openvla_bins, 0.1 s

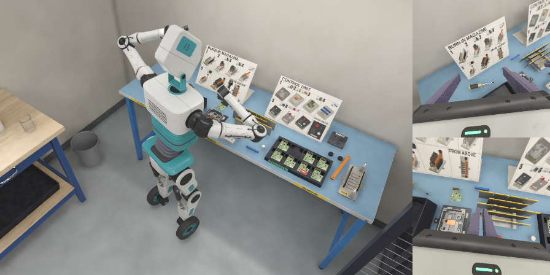R 170 -204 1990, 28 21 94, 83 43 -35, 9. L -82 -548 2025, 52 27 81, 53 65 -55, 128. Base. Camera 1505, 4 -67 -74

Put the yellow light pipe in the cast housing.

113 126 140 129 128 128 0 128 128 128 128 128 128 255 128 128 128
